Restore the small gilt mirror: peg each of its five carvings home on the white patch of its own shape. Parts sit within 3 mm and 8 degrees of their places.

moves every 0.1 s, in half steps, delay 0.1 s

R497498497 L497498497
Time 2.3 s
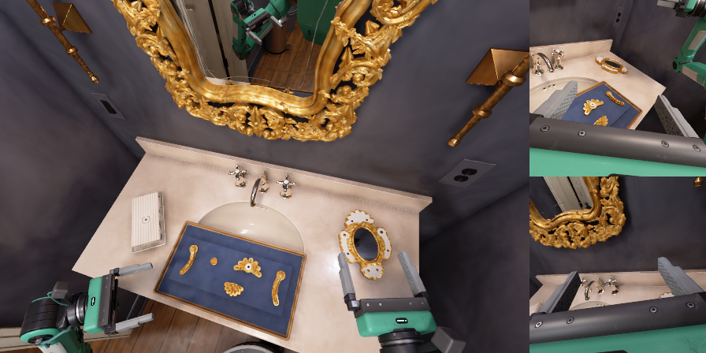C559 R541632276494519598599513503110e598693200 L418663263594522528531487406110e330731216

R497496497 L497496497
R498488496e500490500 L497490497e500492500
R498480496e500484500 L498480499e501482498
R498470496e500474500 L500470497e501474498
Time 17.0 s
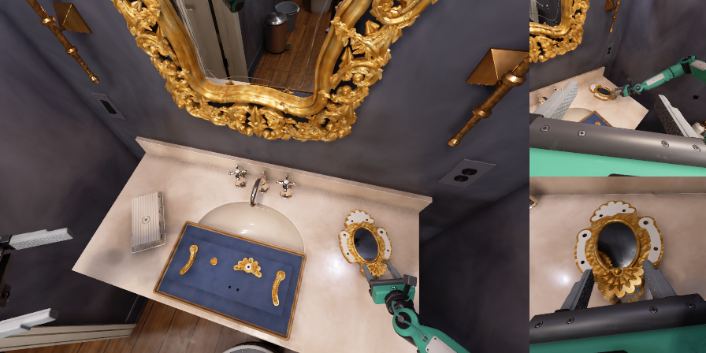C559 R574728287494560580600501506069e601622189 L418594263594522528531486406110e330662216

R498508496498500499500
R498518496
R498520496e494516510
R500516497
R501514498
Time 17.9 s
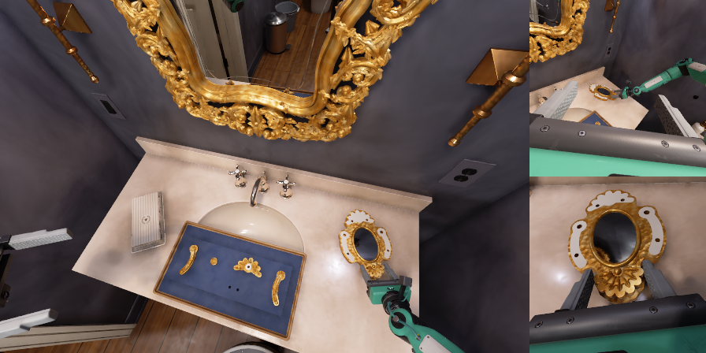C559 R574734287495560580600501506069e600627190 L418594263594522528531487406110e331661216

R500536494
R501534493494500500500
hold
R501522496
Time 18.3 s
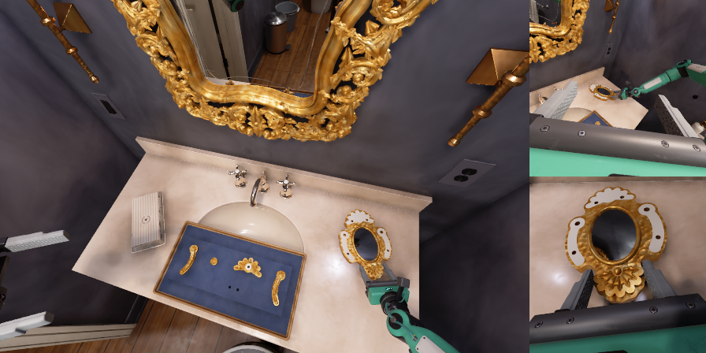C559 R574736287496560580600499506069e599630190 L417594262594521528531487406110e331662216

R501512496495500503500
R500502497497500503500
R500496497
R500494497
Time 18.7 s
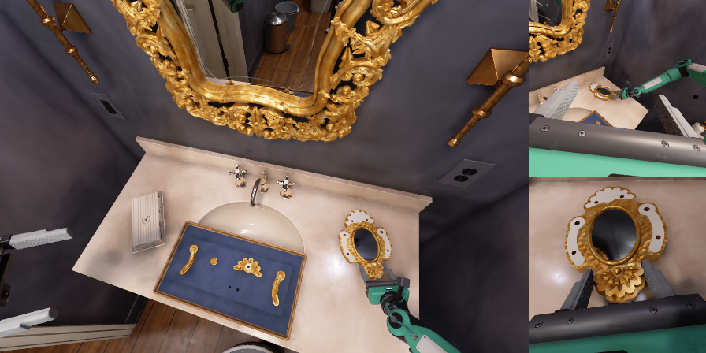C559 R574736287496560580600499506069e599629190 L417594263594522528531486406110e331662216

hold
R500496497502500501500
hold
hold
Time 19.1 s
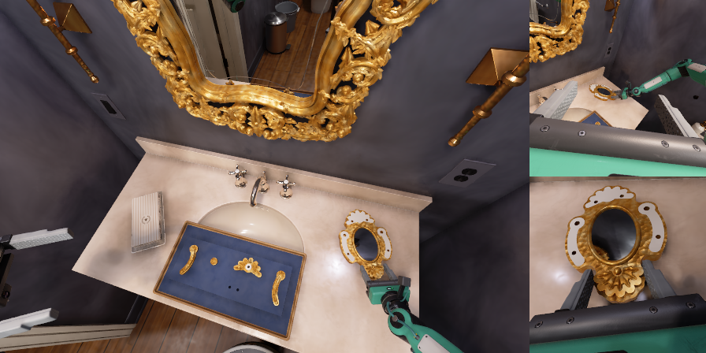C559 R574736287495561579600500506069e599628190 L418594263594522528531487406110e331661216

R498496499500500500514
hold
hold
hold
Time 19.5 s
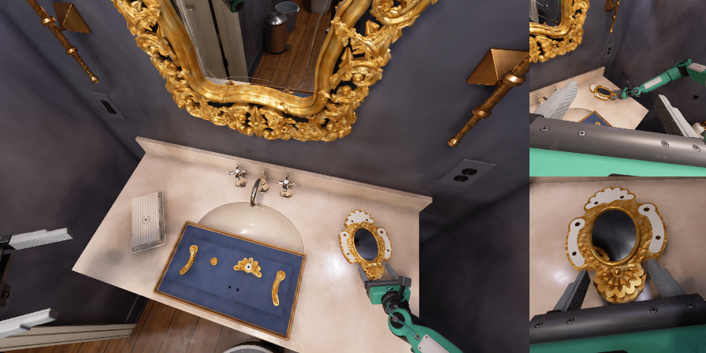C559 R574736287495560580600501506083e599628190 L418594263594522528531487406110e331661216

R498496496
R498484496
R494468498
R480448499
R460438497
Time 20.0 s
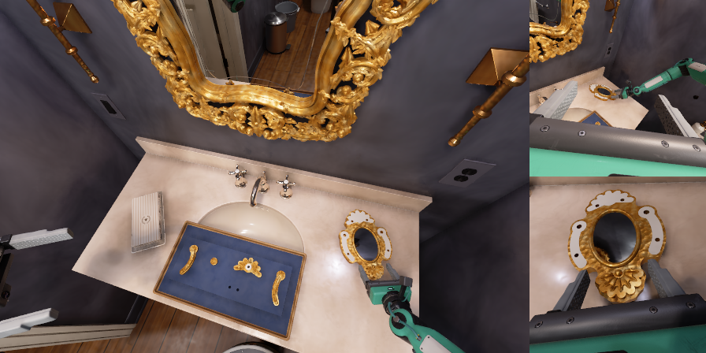C559 R574733287495560579600501506083e600626190 L418594263594522528531486406110e331661216

R429448499500502500500
R402466502500504500496
R388484503500504500500
R385494501500504500494
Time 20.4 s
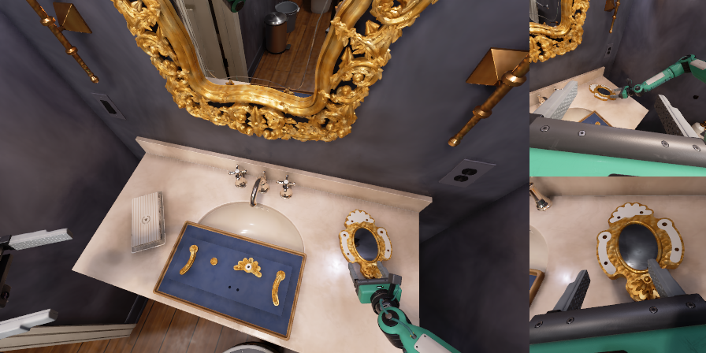C559 R560723287496561579600501505080e601622191 L418594263594522528531487406110e330662216

R385498501500506500500
R387498502502508501495
R387498502503508500500
R387498499501508498496
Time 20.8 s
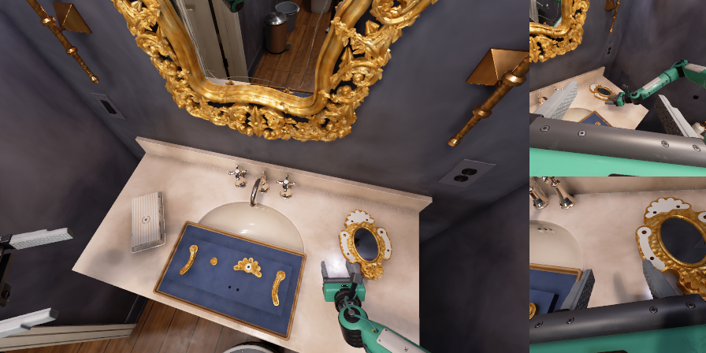C559 R536722288499561579600501500069e596633197 L418594263594522528531486406110e331661216

R387498499500508500500e449574546
R387498502500510500495
R388498503500510500500
R388498500500510500496
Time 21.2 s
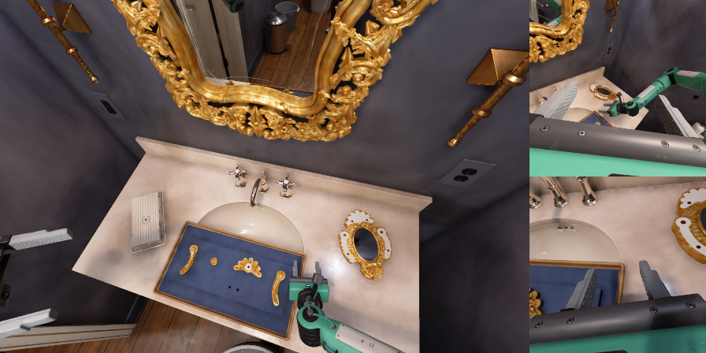C559 R512722288505560580600500494060e585649205 L418594263594522528531486406110e331662216

R388498500502510501500
R387498502502510501496
R390498502500508500500
R388500500500508500500
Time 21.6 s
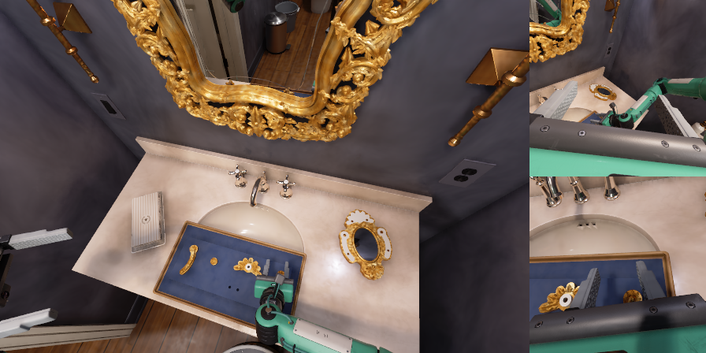C559 R489722289510560579599501487052e568666213 L418594263594522528531487406110e331662216

R388500500500510500500
R387498502500510500500
R388498500500508500500
R388500500500508500500
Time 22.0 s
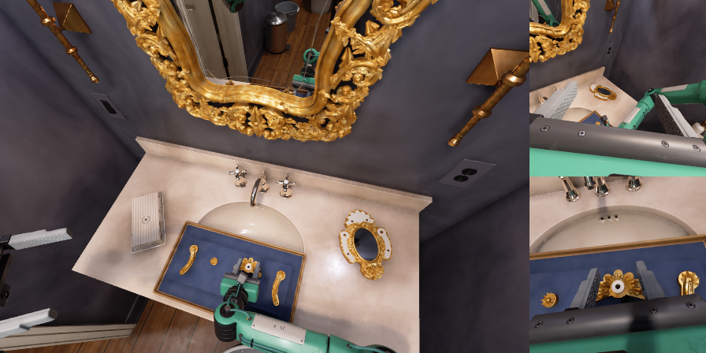C559 R465722289516560578598500480052e545678220 L417594263594522528531486406110e330662216

R390500502500508500500
R390498502500508500500
R390500502500506500500
R389500499502506501500
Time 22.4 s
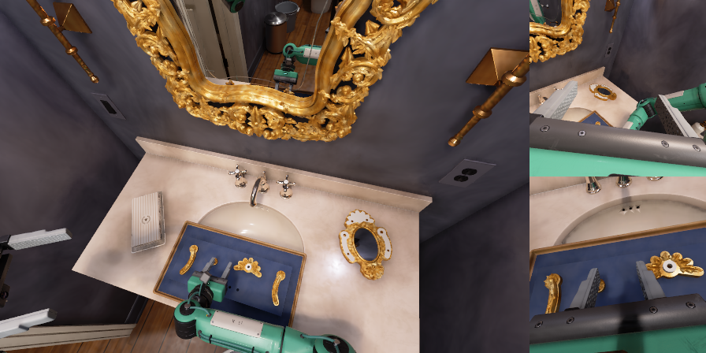C559 R441722290521560577597500474052e520684224 L417594263594522528531486406110e330662216

R397502500
R405506499499504502500
R422512501
R439516500
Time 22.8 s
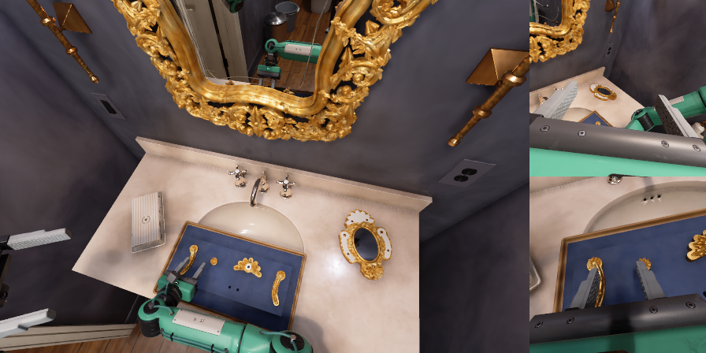C559 R418723290524560576596500471052e497684225 L417594263594521528531486406110e330662216

R463520500
R481518497
R496510499
R501502498
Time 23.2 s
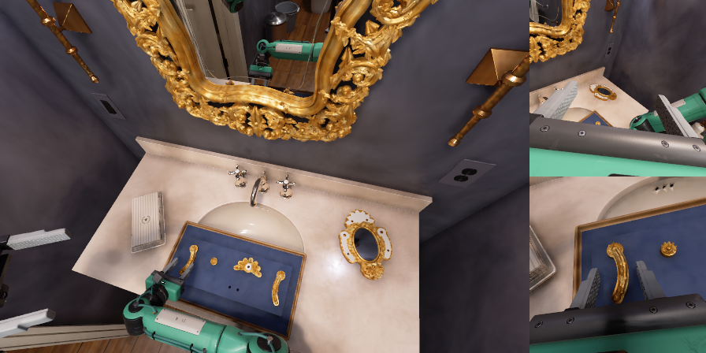C559 R409727290524560576595500470052e486683224 L417594263594521528531486406110e331662216

hold
hold
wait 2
R505500497
R507500498
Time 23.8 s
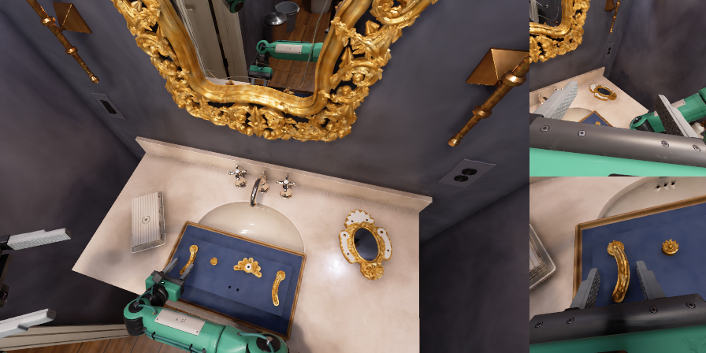C559 R408727290523560576596500470052e486683224 L417594263594521528531486406110e331662216

hold
hold
hold
R508504512
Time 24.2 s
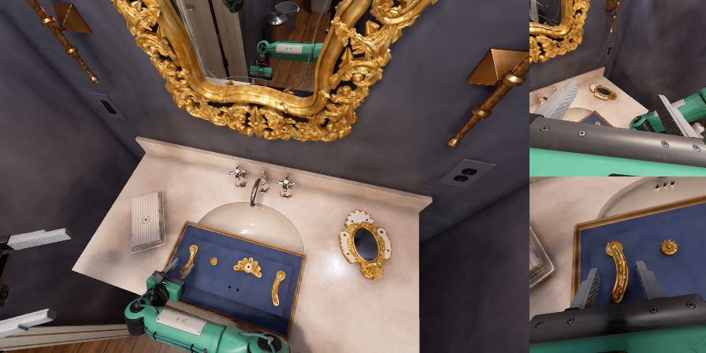C559 R409728290523560576596500470052e486683224 L417594263594521528531486406110e331662216

R513508525
R518510531
R518510529501500498481
R512514516
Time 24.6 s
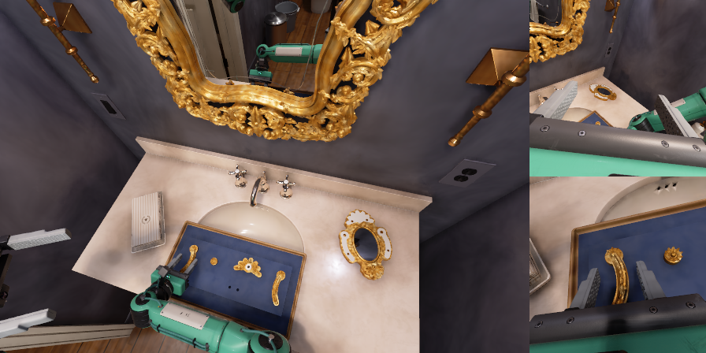C559 R411730296524560576595500470052e487682226 L417594263594521528531486406110e331662216

R505518504
R500516497
R501514496
R503510497
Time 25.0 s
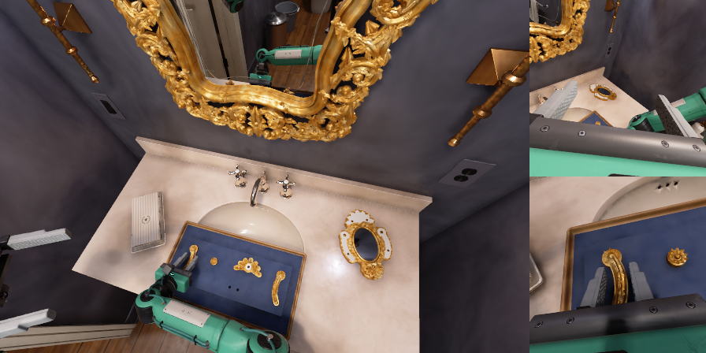C559 R412733297524560576595500470033e486682226 L417594263594521528531486406110e331662216

hold
hold
R503500497499500502467
hold
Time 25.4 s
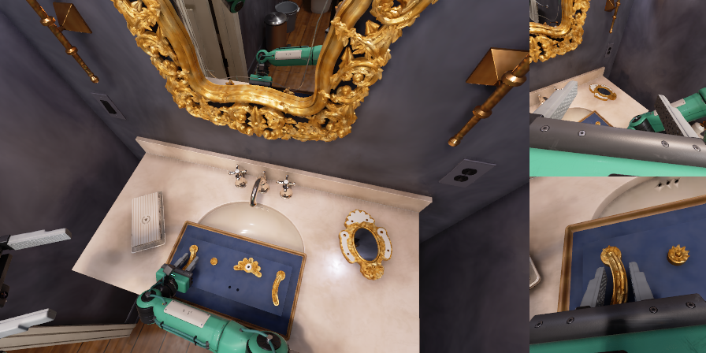C559 R412734297524560576595500470033e486682225 L417594263594521528531486406110e331662216

hold
hold
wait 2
R503484500
R506468500e509492514
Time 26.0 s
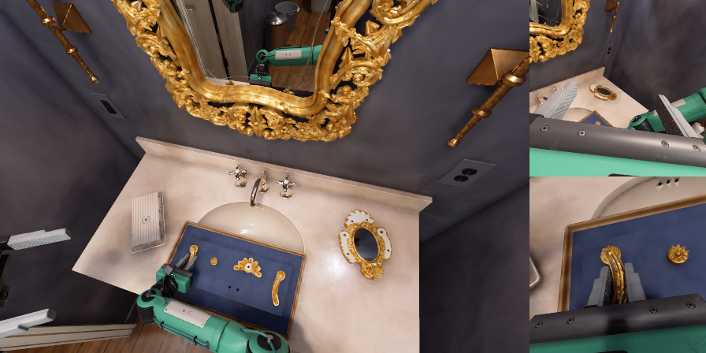C559 R412734297524560576595500470021e486682225 L417594263594521528531486406110e331662216

R518448500
R540440500503500500500
R574450503503498500500
R601470506
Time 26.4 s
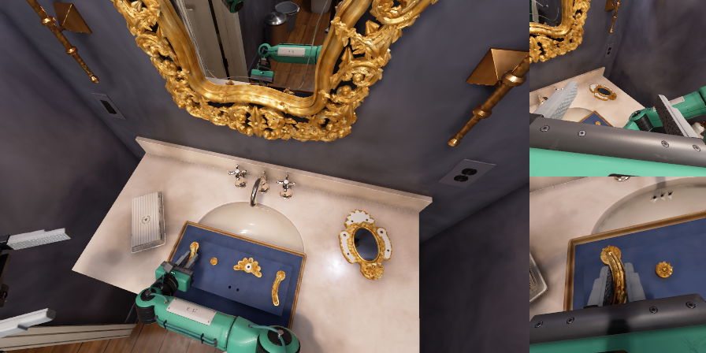C559 R417724297523560577596500471021e492681228 L417594263594521528531486406110e331662216

R617486506500496500500
R617494506500496500500
R615498505501496498500
R614498506501494498500
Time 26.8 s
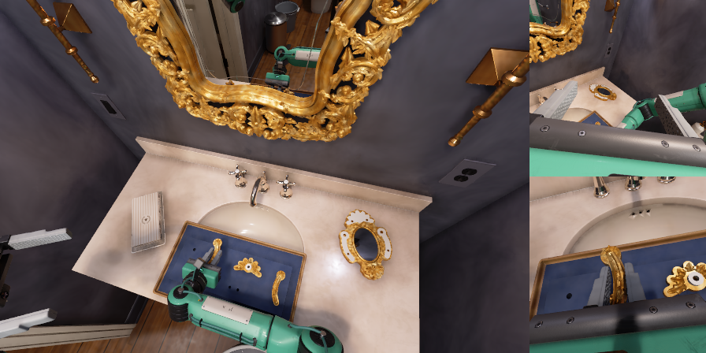C559 R441722299521560577596500474021e516681228 L417594263594521528531486406110e331662216

R614496506500494500500
R615498505500494500500
R615498505501492498500
R614498506501492498500
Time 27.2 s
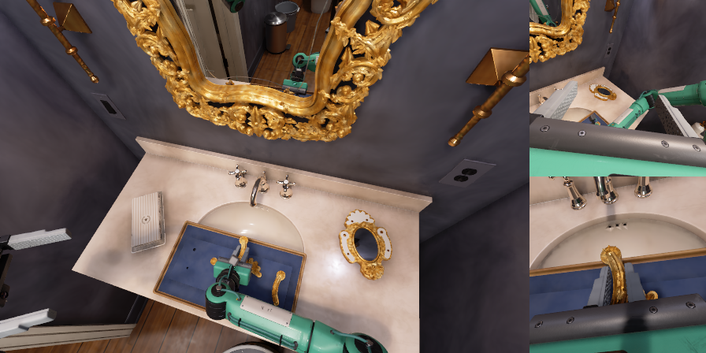C559 R465722301517560578598500478021e539677225 L417594263594521528531486406110e330662216

R612498505500492500500
R612498505500492500500
R612498505500492500500
R611496507500492497500
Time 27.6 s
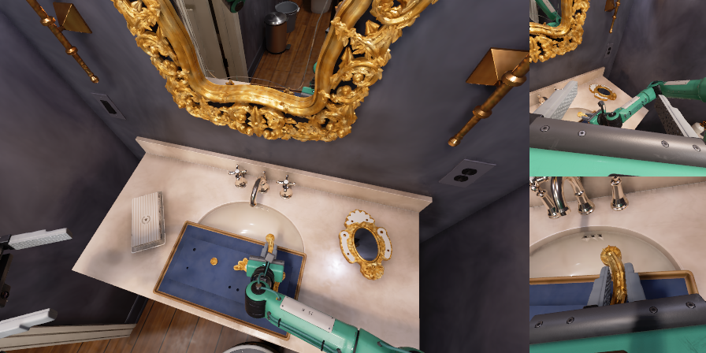C559 R489722303513560579599500484021e561668219 L417594263594521528531486406110e331662216

R612496505500492497500
R612498505500492500500
R612498505500492500500e566432470
R612496505500492500500
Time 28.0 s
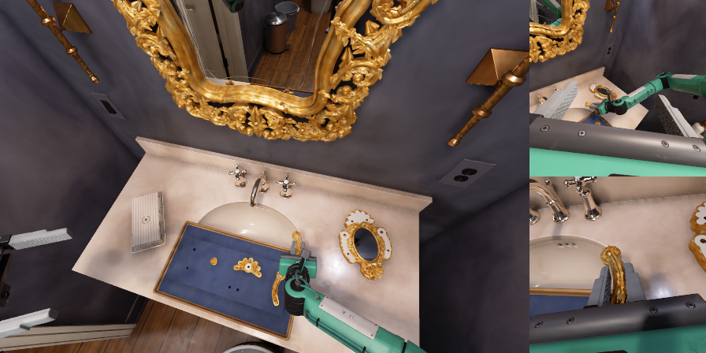C559 R513722305509560579599499490021e578656212 L418594263594522528531486406110e331662216

R610496505500492500500
R611500504500492500500
R612496505501492498500
R612496505500492497500
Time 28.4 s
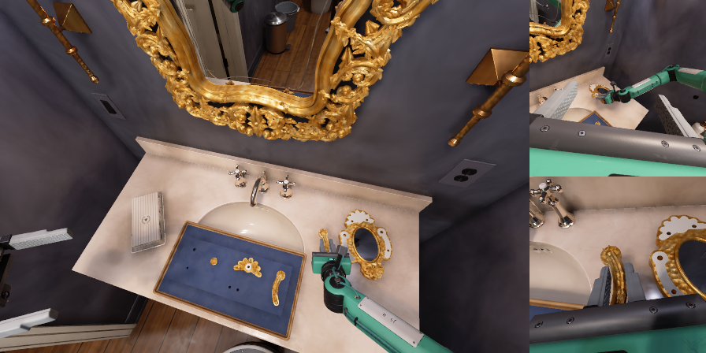C559 R537722307504560580600499496021e589642205 L418594263594522528531487406110e331662216

R610498505498492499500
R610498505500494500500
R611498504500494500500
R611500504
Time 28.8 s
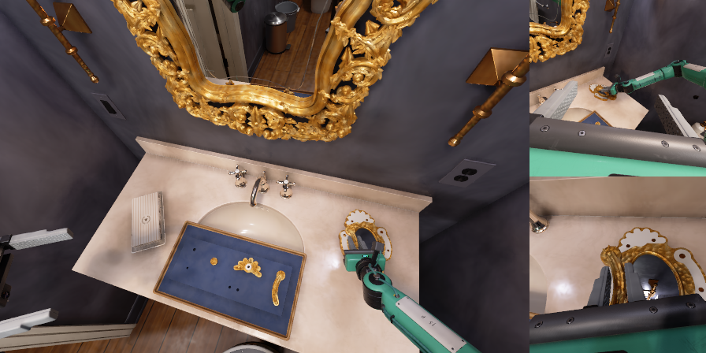C559 R561723309500560580600499501021e595632199 L418594263594522528531486406110e331662216

R605504504501496498500
R595508503501496498500
R578512502
R561514503
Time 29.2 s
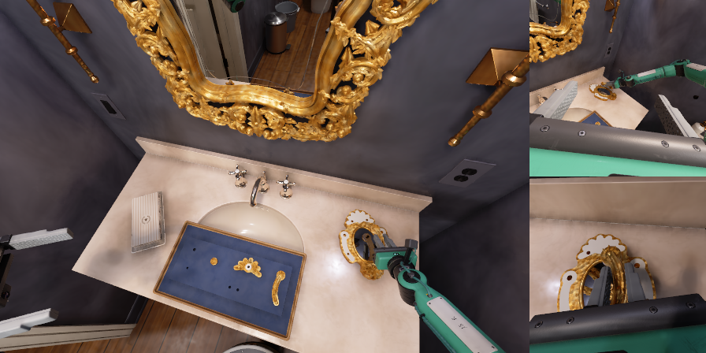C559 R583724310497560580600498504021e597630195 L418594263594522528531487406110e330662216

R541516501
R524514500
R510508498
R503500497
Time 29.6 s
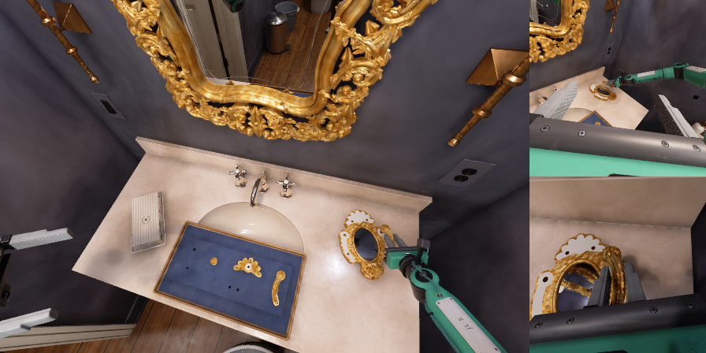C559 R591728311498560580600498504021e596635194 L418594263594522528531486406110e330662216

hold
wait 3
R495496496
hold
R495496496
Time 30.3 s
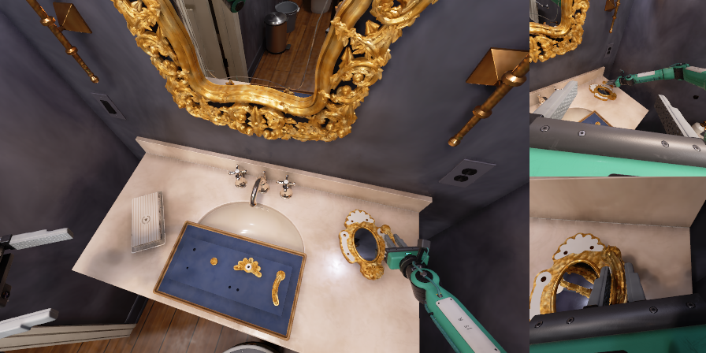C559 R591728311498560580600498504021e596636193 L418594263594522528531486406110e330662216

hold
hold
R501506498
R503514500
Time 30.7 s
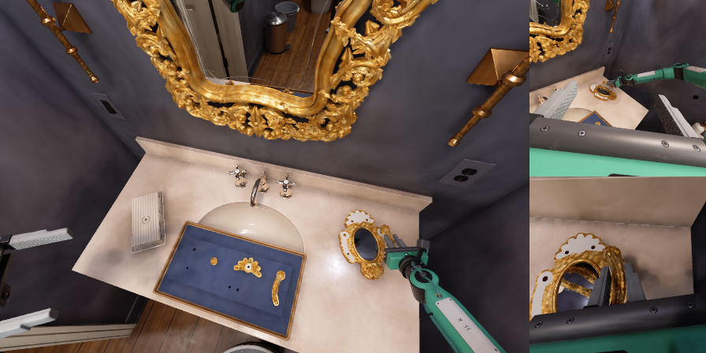C559 R591728311498560580600498504021e596636193 L418594263594522528531487406110e330662216

R501518498
R501516496
R498516496
R497516497498500499500
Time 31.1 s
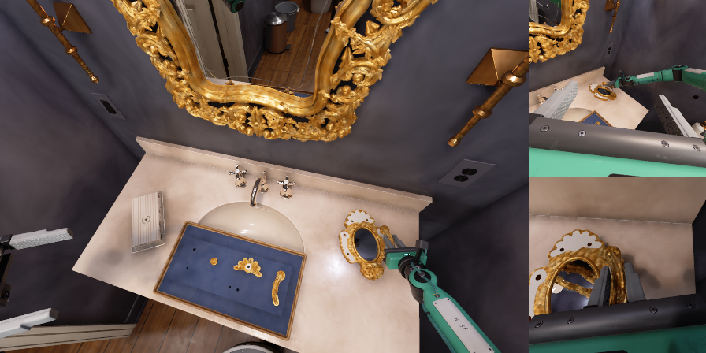C559 R591732311498560580600498504021e594640193 L418594263594522528531486406110e330662216

R500518497
R501526496497500500500
R502532494
R502536494496500499500
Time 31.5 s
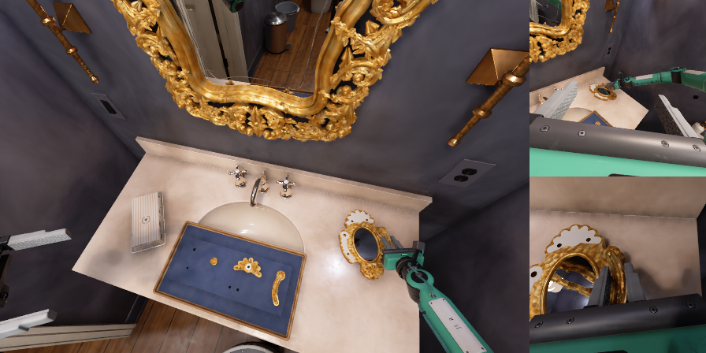C559 R591735311497561580600498505021e592643194 L417594262594521528531487406110e330662216

R502532494
R502530494496500499500
R502520494
R501508496498500499500
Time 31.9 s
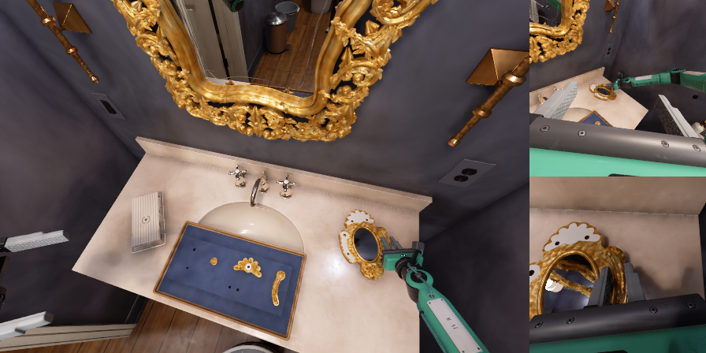C559 R591736311497561579600499505020e591645194 L416594262594521528531487406110e331662216

R503500497
R503494497501500498500
R503492497
hold
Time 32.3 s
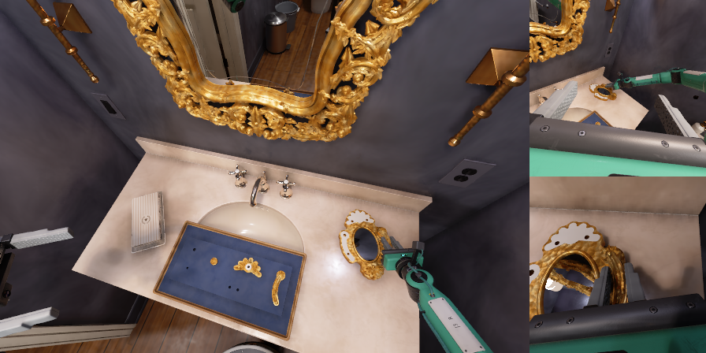C559 R591736311497561579600499505020e592644194 L418594263594522528531486406110e331662216

hold
hold
R497496497500500500500
hold
hold
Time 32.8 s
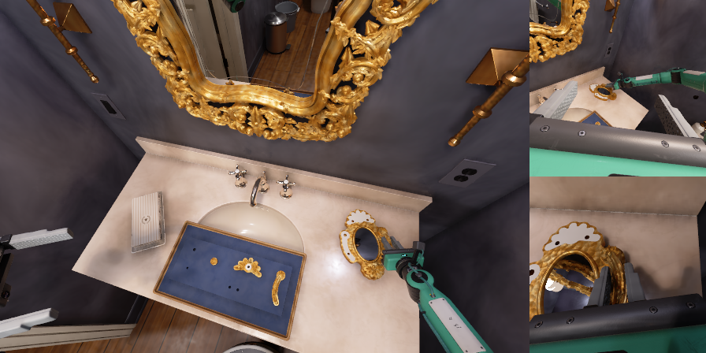C559 R591736311497561579600498505020e592643194 L418594263594522528531487406110e330662216

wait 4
R497496497
R497496497500500500510
hold
hold
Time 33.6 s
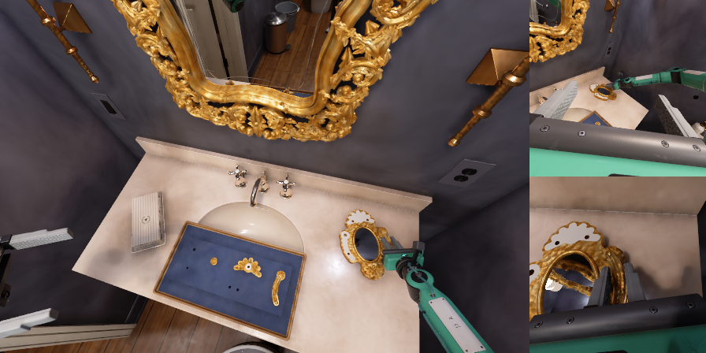C559 R591736311497561579600499504026e593643194 L418594263594522528531487406110e330662216

hold
hold
R500488497501500498500
R500474497
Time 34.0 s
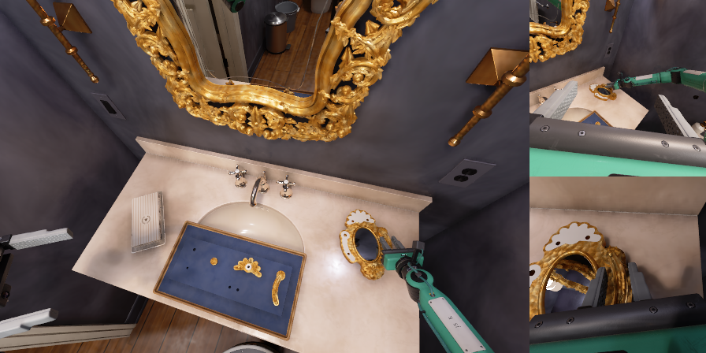C559 R591736311497561579600499505030e592643194 L418594263594522528531486406110e330662216

R491456495503500500500
R475440489502500501503
R452442476500502500500
R424456465500504500505
